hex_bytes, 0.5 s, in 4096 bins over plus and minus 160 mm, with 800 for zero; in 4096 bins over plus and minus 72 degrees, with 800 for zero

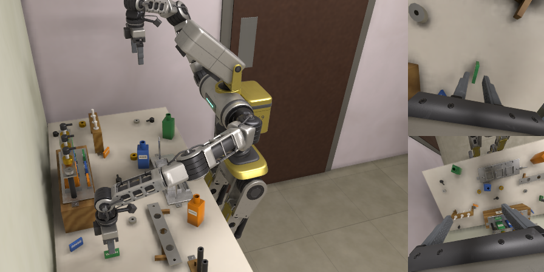R -241 647 1518, 0 100 0, 34 0 -94, 110. L -274 1077 927, 0 100 0, 32 0 -95, 30. Base. Camera 1983, 2 56 83, 100 -3 0

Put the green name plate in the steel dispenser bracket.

8008008008008008000008017F794B800800800BAA800800800
